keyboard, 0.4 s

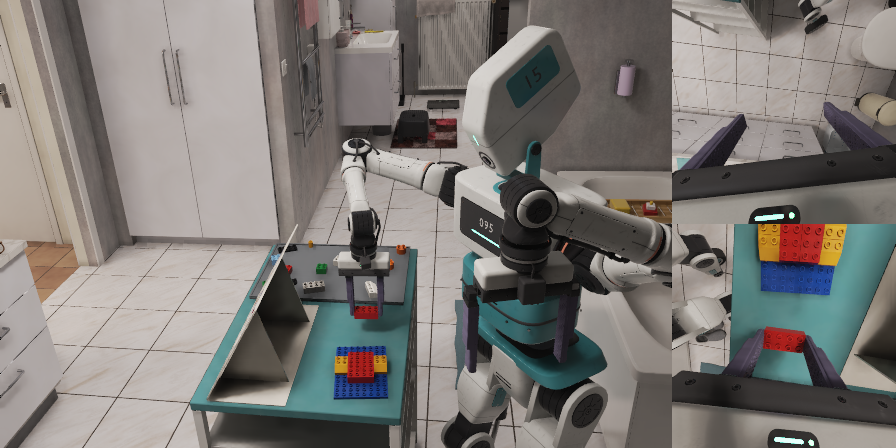R 27 943 1409, 0 100 2, -99 0 12, 62. L 238 617 775, 0 100 0, 99 0 10, 128. Base. Camera 1016, -2 44 90, 100 6 0

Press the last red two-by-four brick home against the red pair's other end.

R> a14 f4 s72 q4 x10
